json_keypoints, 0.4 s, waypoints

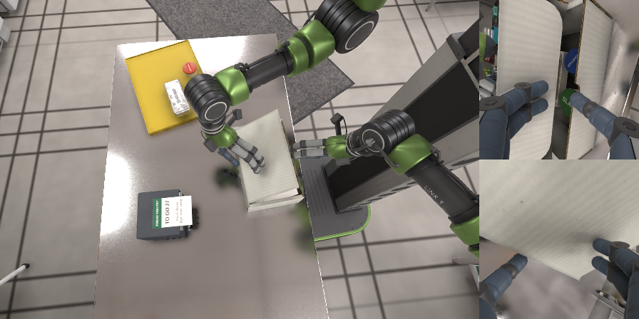R 410 9 98, -48 51 -71, -55 46 70, 76, tips 0 -47 146, 12 47 147, -12 46 146. L 268 11 108, 76 -23 -61, -63 -1 -78, 25, tips 0 22 145, 12 -21 147, -12 -20 146. Base. Camera 472 235 764, -7 -34 -94, -98 18 1
{"right": {"points": [467.8, -51.7, 183.9, 436.1, -12.9, 64.8, 383.5, 31.1, 131.6], "thumb": [0.0, -46.5, 146.0], "index": [11.5, 46.8, 146.6], "middle": [-11.5, 45.9, 146.4]}, "left": {"points": [177.6, 38.7, 180.9, 254.3, 10.5, 90.2, 282.7, 11.1, 125.1], "thumb": [0.0, 21.7, 145.2], "index": [11.5, -20.8, 146.8], "middle": [-11.5, -19.9, 146.3]}, "base": [0.0, 0.0, 0.000]}

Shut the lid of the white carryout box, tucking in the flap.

{"right": {"points": [448.0, -41.2, 188.6, 433.1, -11.8, 63.8, 370.6, 34.5, 118.2], "thumb": [0.0, -47.4, 145.2], "index": [11.5, 43.8, 146.6], "middle": [-11.5, 46.2, 146.4]}, "left": {"points": [176.1, 37.9, 175.1, 237.8, 8.3, 73.5, 273.8, 9.4, 106.9], "thumb": [0.0, 20.9, 145.4], "index": [11.5, -21.5, 146.0], "middle": [-11.5, -28.4, 148.1]}, "base": [0.0, 0.1, 0.000]}
